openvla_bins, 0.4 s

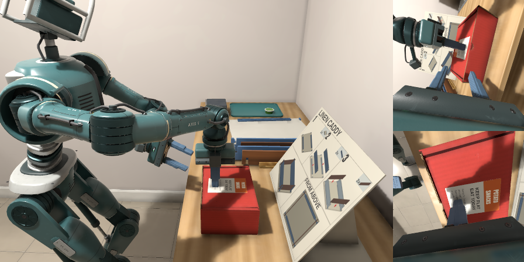R 56 153 878, 3 92 39, 100 -1 -5, 0. L -32 93 939, 90 40 -18, -30 86 42, 50. Base. Camera 587, -2 -92 -40

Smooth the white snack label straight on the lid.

127 109 119 127 128 128 93 128 128 128 128 128 128 116 128 128 128
